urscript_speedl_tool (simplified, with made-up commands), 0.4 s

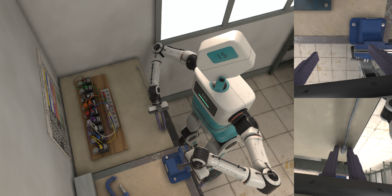R 68 1559 750, 22 71 -67, 95 1 31, 21. L 197 1296 369, 0 100 0, -45 0 89, 128. Base. Camera 1576, -2 85 53, 100 2 0

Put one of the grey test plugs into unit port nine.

right: speedl(in_tool([0.003, -0.001, 0.001, 0.00, 0.00, 0.00]), a=5)
right: rq_move(255)
left: speedl(in_tool([0.000, 0.000, 0.000, 0.00, 0.00, 0.00]), a=5)
left: rq_move(0)
set_base([0.000, 0.000, 0.000])
